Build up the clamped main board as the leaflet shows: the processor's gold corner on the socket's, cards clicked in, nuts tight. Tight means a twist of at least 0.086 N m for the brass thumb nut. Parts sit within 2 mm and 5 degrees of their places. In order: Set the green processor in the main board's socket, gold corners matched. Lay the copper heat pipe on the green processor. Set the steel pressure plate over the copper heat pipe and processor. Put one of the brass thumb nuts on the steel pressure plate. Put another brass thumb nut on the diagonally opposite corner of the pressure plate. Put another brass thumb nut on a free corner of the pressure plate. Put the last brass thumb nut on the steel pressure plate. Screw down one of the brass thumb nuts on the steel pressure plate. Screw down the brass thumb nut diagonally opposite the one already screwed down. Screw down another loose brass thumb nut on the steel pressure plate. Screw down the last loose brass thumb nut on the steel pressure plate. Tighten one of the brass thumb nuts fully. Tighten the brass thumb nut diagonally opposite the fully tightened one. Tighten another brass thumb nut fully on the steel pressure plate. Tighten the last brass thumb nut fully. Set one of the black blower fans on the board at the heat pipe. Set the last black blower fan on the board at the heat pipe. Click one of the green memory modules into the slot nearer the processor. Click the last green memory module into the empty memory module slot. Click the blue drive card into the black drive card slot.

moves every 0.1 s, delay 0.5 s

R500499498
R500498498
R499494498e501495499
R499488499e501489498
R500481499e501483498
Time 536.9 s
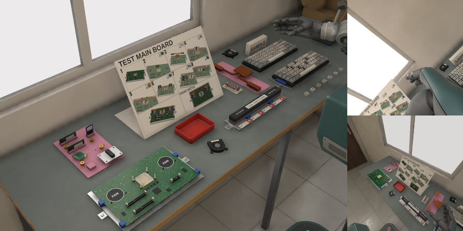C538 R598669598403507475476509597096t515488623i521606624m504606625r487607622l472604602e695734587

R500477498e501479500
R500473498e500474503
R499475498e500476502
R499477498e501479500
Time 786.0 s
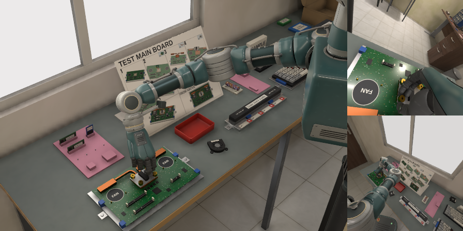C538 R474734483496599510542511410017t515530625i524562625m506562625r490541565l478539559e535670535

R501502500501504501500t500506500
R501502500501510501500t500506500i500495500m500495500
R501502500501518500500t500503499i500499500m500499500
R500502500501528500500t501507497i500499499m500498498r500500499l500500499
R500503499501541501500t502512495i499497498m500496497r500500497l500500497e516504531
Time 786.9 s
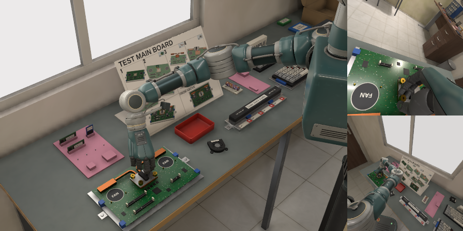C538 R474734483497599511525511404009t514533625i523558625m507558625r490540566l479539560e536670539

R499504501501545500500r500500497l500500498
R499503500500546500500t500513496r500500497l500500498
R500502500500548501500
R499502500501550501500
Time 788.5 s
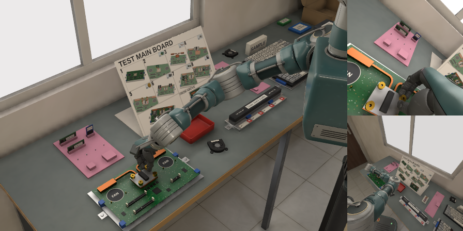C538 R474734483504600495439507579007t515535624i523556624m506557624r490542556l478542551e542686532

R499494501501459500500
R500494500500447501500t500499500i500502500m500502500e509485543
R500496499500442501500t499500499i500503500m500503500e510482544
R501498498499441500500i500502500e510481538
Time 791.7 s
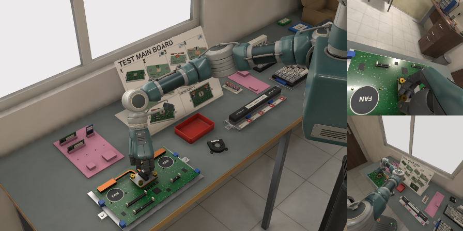C538 R474734483498599510514511402009t514535624i523558625m507559625r490540565l478539559e537670541

R499504500501546500500
R499502500501547501500t499514495r500501497l500501498
R499502501500550501500
R499502501500552501500
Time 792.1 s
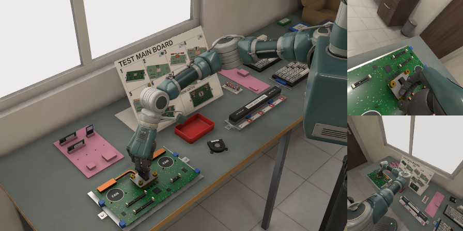C538 R474734483503600509449509415006t515535624i523556624m507557624r490540561l479540555e544670553

R499502502500554501500r499501499l500501498
R499502502501555501500e491516468
R499501502501556501500
R500501502501556501500t501515495m500496499r500501499
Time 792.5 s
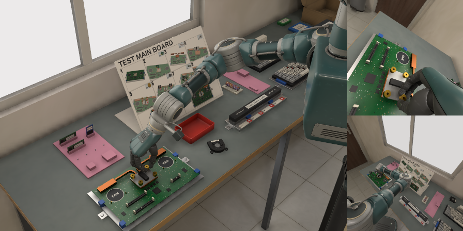C538 R474734483507600505407509464006t515535624i523556624m506557624r490540558l479540553e546673555

R501502502501550501500e491511461
R501502502501531501500
hold
R501501502500503501500
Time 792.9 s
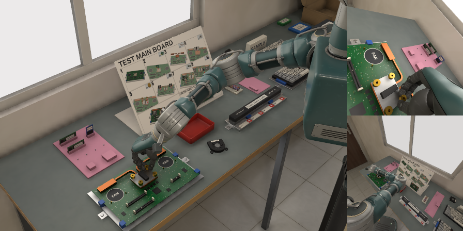C538 R474734483507600498408507537006t514535624i523556624m506557624r490541557l478541551e544680545

hold
hold
R500501502501497501500t502511497i500497499m500497499r500501500
R500500502501492501500t501503499i500499500m500499500r500501500
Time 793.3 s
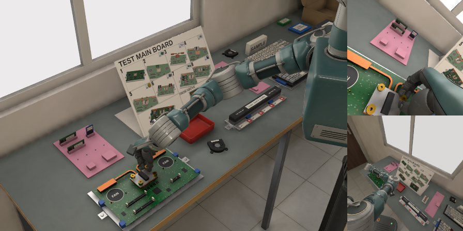C538 R474734483504600495442507581007t513535624i523556624m506558625r490542556l478542551e541685531

R500496501500476500500t500499500i500501500m500501500r500499500
R499491500500459500500t500499500i500502500m500502500r500499500e506487535
R499488497500447500500t499499500i500502500m500502500e507482541
R499489492499442501500t499499499i500503500m500503500e507480537
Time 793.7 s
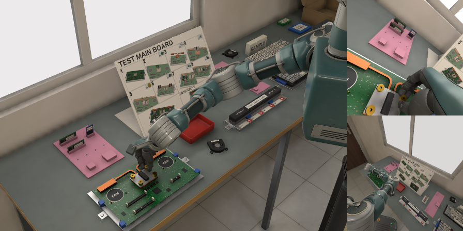C538 R474734483504600495442507581007t513535624i523556624m506557625r490542556l478542551e541685530

R498494485499441500500t500498499r500499502l500499501e505482528
R497496480499441500500t501498500i500503500m500502500r500498503l500498505e501482518
R497498479499445501500i500503501r500499506l500499504e496483509
R497498481499450501500t502500501m500501501l500499503e492480503
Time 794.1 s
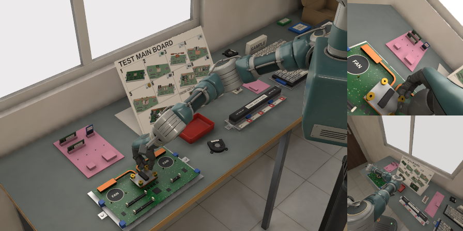C538 R473732483507600498414507551011t513532625i523557624m506559625r490542556l478542551e542682538

R498499483499453500500r500500503l501499504e489483495
R497498483499454500500m500501500r500500502l501499504
R498498484499454501500r500500502l501500504
R498498484499454501500r500500502l500500502
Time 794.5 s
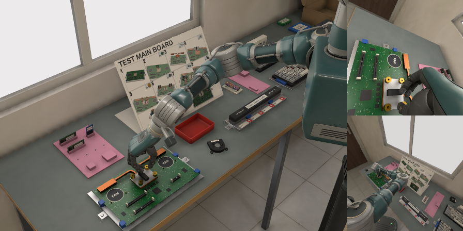C538 R473730478508600506405510471016t513530624i523561624m506562625r490540559l478540554e543675549

R498499483499453500500r500500502
R499502486500451500500
R501505492500447500500e482495447
R502507497500450500500e484490445
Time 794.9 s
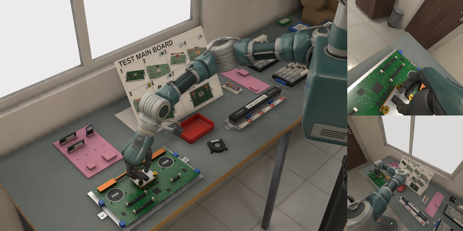C538 R471730472504599510444511418016t515531625i523561625m506562625r490540563l479539558e539668547

R501505499500463500500
R501504500500475500500
R501503501501480500500
R501503501501480500500
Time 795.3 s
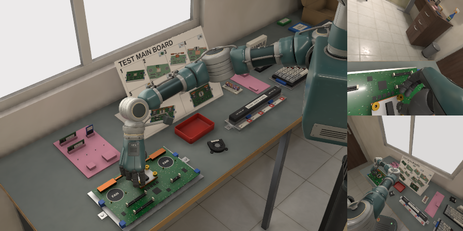C538 R470731466498599511509511401017t515531625i523562625m506563625r490540565l478539560e534669533

R502503500501482501500
R503502500500488501500e501493459
hold
hold
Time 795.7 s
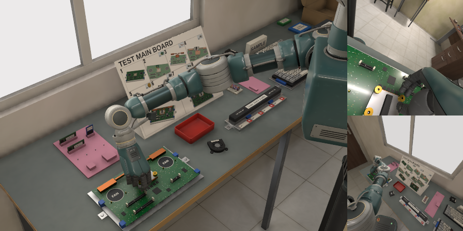C538 R470733466494599509555511417017t515531625i523562625m506563625r490540566l478539560e529666514

hold
hold
hold
R503499500501502500500t500504499i500498500m500499500e499502512
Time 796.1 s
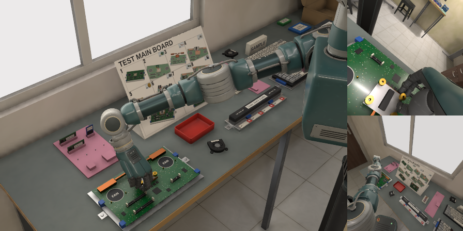C538 R470733466492599508572511431017t515531625i523562625m506563625r490540566l478539560e529663498

R504498500500505500500t500507499i500495500m500496500e498505528
R504498501500513500500t500506500e499508542
R503498501499522500500t500499500i500495500m500495500e502510548
R503498500499534500500t501503499i500499499m500499500
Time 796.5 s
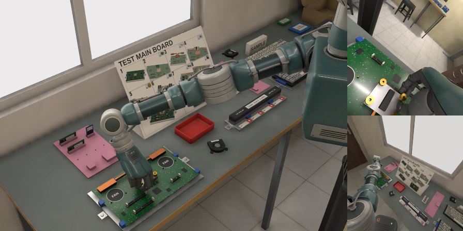C538 R470734466492599508572512431017t515531625i523562625m506563625r490540566l478539560e529662495

R502498499499544500500t502509497i499497499m500498499r500500499l500500499
R501498499500550501500t503515496i499495498m500496498r500500497l501500497
R501498498500551501500t502515495i499494498m499494497e513502546
R501498498499549501500i499493498m499493497r500500497l501501497
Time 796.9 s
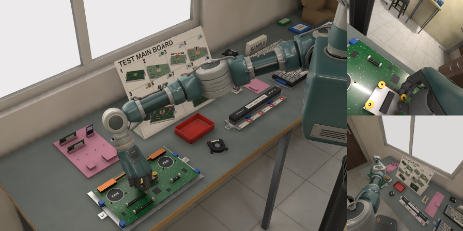C538 R470734466493599510562512423010t514534625i524558626m506559625r490540566l478539560e528664506

R500499498499545501500m499492497r500500497l501501497
R500499498499543501500m500492496e508501518
R499499499499542501500r500500497l500500498e511516510
R499499500500543501500e515532500
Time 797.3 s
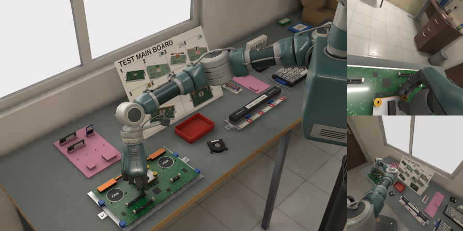C538 R470734466498599512505512401007t514536624i523556625m507560625r490540564l479539558e532669529

R499499501500546500500t503513496r500501497l500500498e513533492
R498499501500550500500
R498499501501539501500
R499499501501520501500t501510497i499494498m500493497r499501499l500501499
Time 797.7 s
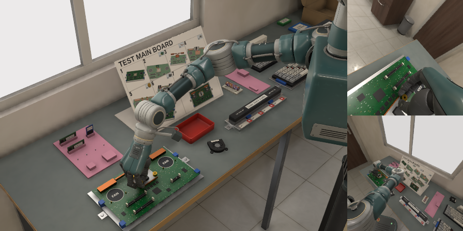C538 R471734466503600509444510418006t514537624i523555625m506559625r490540560l479540555e536668541

Rt501509497i499495498m500495498
Rt501511497m500495498r499501499l500501499
Rt501512496i498494498m500494498
R500499501500498500500t500506498i499497499m500497499
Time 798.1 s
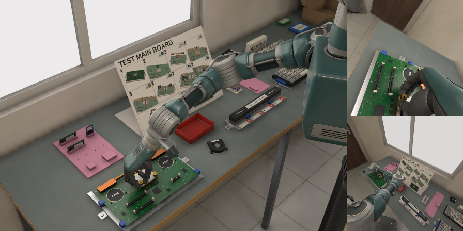C538 R471734466507600504405508468006t515537624i524556625m506559625r491541557l479540552e542679540

R500499501500495500500t500499500i501500500m500500499
R500497501501484500500t500499500i500501500m500501500
R500495500501469500500t500498500i500502500m500502500l500500501
R501495499500459499500t500498500i499502500m500502500
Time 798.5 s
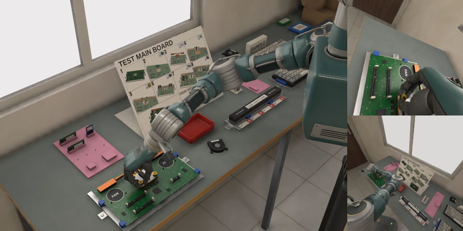C538 R470734466507600503403507478006t515536624i524556625m506559625r490542556l478541552e542681538

R501497499500456499500t500497500i500502500m500503500e492481506
R501499498500455500500i500501499m500501500
R501499498500455500500
R502500499499455500500
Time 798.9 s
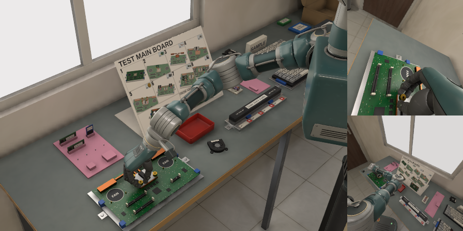C538 R470733466506600505407508463010t515534625i525558626m507560625r490542556l478541551e542680539

R501500499499453500500t499497500
R501500499500450499500
R502500498500449499500e481487453
R502501498500451500500
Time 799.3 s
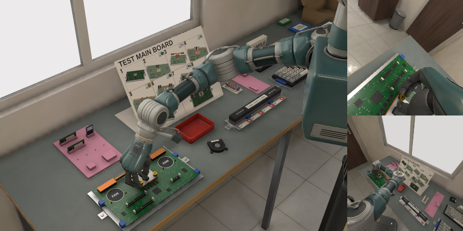C538 R470732466503599510446510416013t516533624i524561625m507562625r490542556l478541552e539674542

R502501499499462500500t500501500
R502500499500473500500t500501500i499502500r500499504l501498503
R501500501501480500500m500501500l501499503
R501501500501482501500r500499507
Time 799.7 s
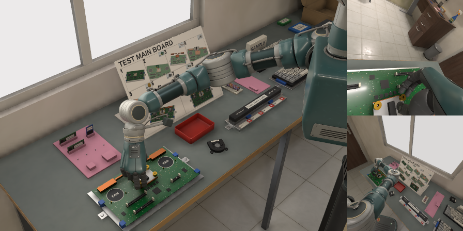C538 R470732467498599511512512401016t515530624i525561625m507562625r490542556l478541552e535672531

R502502500500482500500l500500502
R503501500500485500500r500500504
Rl500500502
Rr500500502
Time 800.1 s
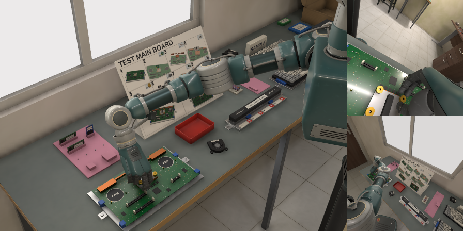C538 R471733466494599509558511419016t515531624i524562625m507562625r490541559l478540554e529667514

Rl501500502
hold
hold
R502499499500503500500t500502500i500499500m500498500l500499501
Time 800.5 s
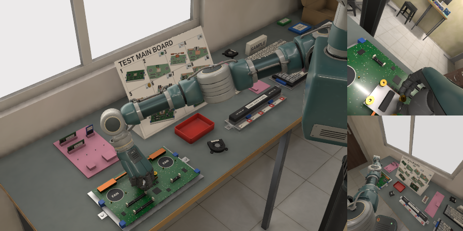C538 R470733466492599508575511434017t515531624i524563625m507563625r490540564l478540556e529663497

R502499499500507500500t500504500i500496500m500495500
R502499500500515500500t500504500
R502499501500523500500t500499500i500496500m500495500
R502499500500535501500t500499500i500496500e506515557
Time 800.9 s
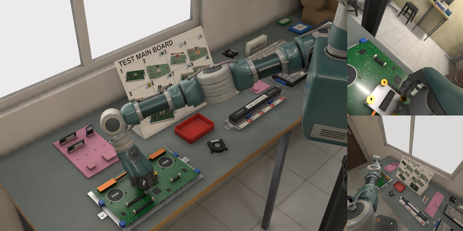C538 R470733467492599508575512435017t515531624i524563625m507563625r490540566l479540558e529662496

R502499499500544501500t500505499i500499500m500499499
R502500500499549500500t501511497i499498499m499497498r500500497l501501498e514511556
R500500499499551500500t502516495i499496498m499494497
R500500499499550501500t502513496m499493497r500500497l501501497
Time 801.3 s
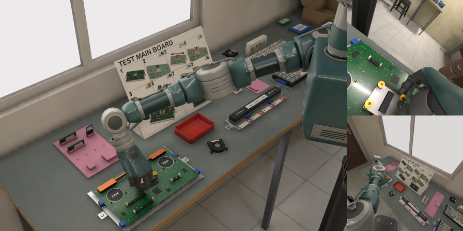C538 R470733466493599509564512424011t515533625i524559625m507559625r490540566l478539559e529665504

R500500499499548501500t502512496i499495498m500492496r500500497
R500499499499546501500l501500498e513512518
R500499499500545500500m500492497r500500497l500500498e514520508
R500500500500546500500m499493497l500500498
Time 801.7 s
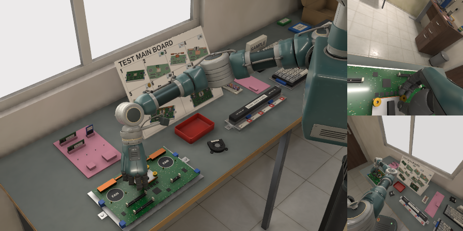C538 R470734466498599511507511401008t514535624i523557625m506558625r490540565l479539558e533671528

R499500500500548500500r500501497l500500498
R499499500500549501500
R499499500500536501500t500511497r500501497l500501498
hold
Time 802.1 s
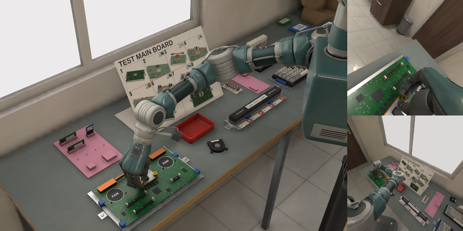C538 R470734466503600509443509418007t515536624i523557624m506558625r490540562l479540555e538673541

Rt500510497i499496499m500494498r500501498
Rt500509497i500498499m500495498l500501499
Rt500508497m500496498
R500499500500498500500t500504499i500499499m500498499
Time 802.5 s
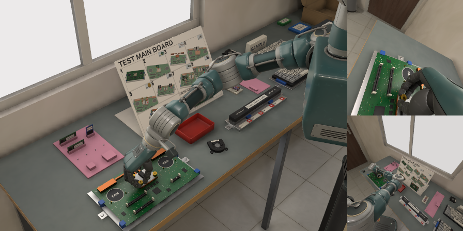C538 R470734466507600504405508471006t516536624i523557624m506557625r490541558l479540553e542680539

R500499500500494500500t500499500i499500500m500500499r500499501l500499501
R500498500501481500500i500501500m500501500
R501496499501467500500t500499500i500502500m500502500
R502495499500457499500t500498500i500502500m500503500
R502497498500452499500i500502500e489473506
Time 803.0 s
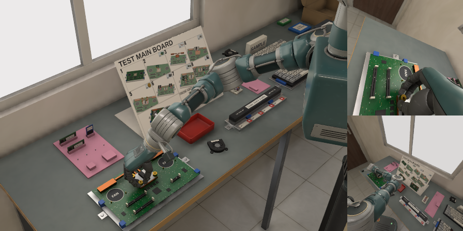C538 R470734466507600503403507477007t515535624i524557624m506557625r490542556l478542551e542681538

R502499498500453500500e485470499
R501499498499456500500
R501500499499456500500t499499500i500499500
R502500499500452500500t499499500m500501500
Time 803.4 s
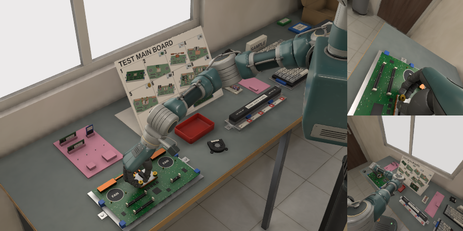C538 R470733466506600507416509447011t516533624i523559624m506559625r490541557l478541552e541679540

R502500499500450500500i500500501r500500502l501500502
R502500498500449500500i500501500
R502501498500455500500i500501500m500501500r500500503
R502500498500472500500i500501500r500500504l500500502
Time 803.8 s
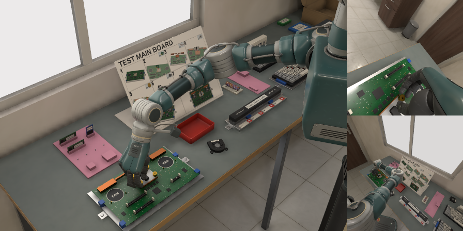C538 R470732466502599510465510407014t516532624i523561624m506561625r490541557l478541552e537670540

R502500500500486500500i500502500
R501500501500493500500r500501503
R501500500501494500500i500501500r500500502l500500502
R501500500501494500500r500500502
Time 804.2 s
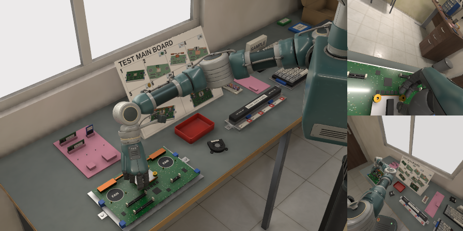C538 R470732466495599510534511407015t515531624i523561625m506562625r490541559l478541554e532669525

R501500499501493501500
R501500500500494500500r500500502l500500502
R502499500500494500500r500499501
R502500500500494500500r500499501
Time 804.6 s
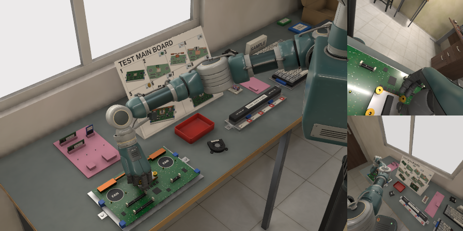C538 R470733466494599509553511416017t515531624i523563625m506562625r490541563l478540555e530667515

R502500500501493500500l501499501
R502500500500493500500
R502500500500494500500l501499501
R504501499500494500500
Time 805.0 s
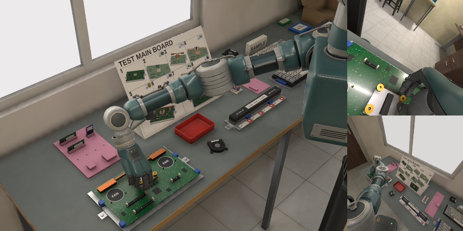C538 R470733466493599509561511421016t515531624i524563625m506562625r490541565l478540558e529666510

R508503498501493498500e501493479
R507502500500493499500e499492478
R500497501500496501500m501501501e501491482
Re502497491
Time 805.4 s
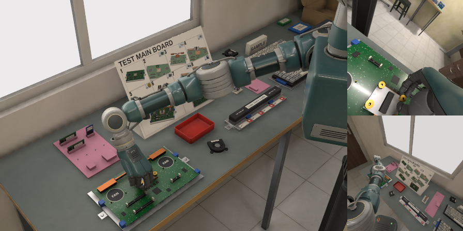C538 R470733466493599508568511428016t515531624i524563625m506562625r490540566l479539559e529665505

R501498501500500501500t500502500
Rt500501500e501501500
hold
hold
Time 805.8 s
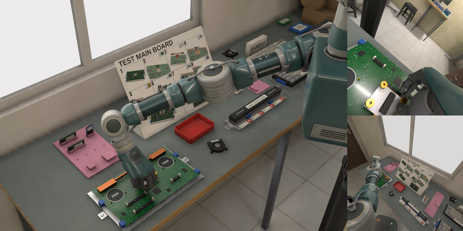C538 R471733466492599508575511434018t515529624i524563625m506562625r490540566l479539560e528662497

Ri500501501m500499500
R503500500500503500500t500505500i500497501m500494500e497499509
R502500500500507500500i500496500e496498520
R502499500500514500500t500501500i500494500m500495500
